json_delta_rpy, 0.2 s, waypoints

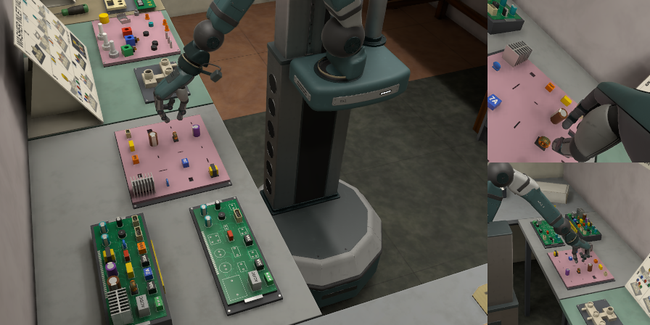R 82 -489 86, 2 0 -100, -1 -100 0, 8, tips 15 30 125, 15 63 125, 7 44 74. Base. Camera 1174 -665 909, -70 24 -67, 33 95 0

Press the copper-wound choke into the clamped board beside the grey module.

{"arm": {"position": {"x": -3.1, "y": -0.3, "z": 0.0}, "rotation": {"roll": -0.2, "pitch": 0.2, "yaw": -0.2}, "thumb": {"thumb_x": -0.1, "thumb_y": -0.6, "thumb_z": -0.8}, "index": {"index_x": -0.1, "index_y": -0.2, "index_z": 0.1}, "middle": {"middle_x": 0.0, "middle_y": -0.1, "middle_z": 0.0}}}
